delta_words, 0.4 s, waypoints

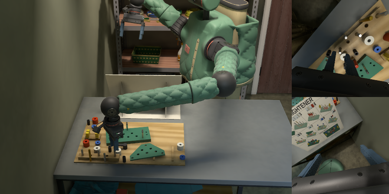R -102 810 1958, -18 90 -39, -91 0 41, 110. L -164 1056 1287, 0 100 0, -49 0 87, 25. Base. Camera 1140, -1 53 85, 100 2 0

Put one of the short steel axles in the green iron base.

R right 0 L down 29 near 1 B500500500
